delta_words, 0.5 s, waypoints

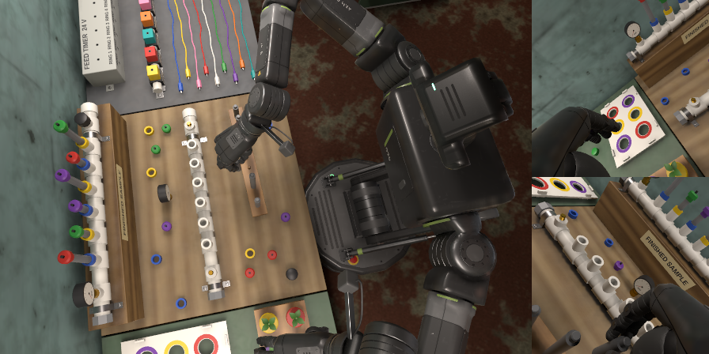R -70 863 285, 0 100 0, -84 0 -54, 8, tips 15 34 125, 24 56 126, 6 58 125, -10 40 60, -21 40 55. L 52 695 -104, 0 100 0, 98 0 19, 96, tips 15 12 123, 21 -106 124, 4 -106 125, -13 -107 122, -28 -104 102. Base. Camera 991, 0 96 28, 100 0 0

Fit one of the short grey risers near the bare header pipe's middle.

R left 77 up 12 near 75 cw 20 close 8t501511496i499493497m500495497r500502496l500501497 L left 1 down 1 near 1 tipaway 0
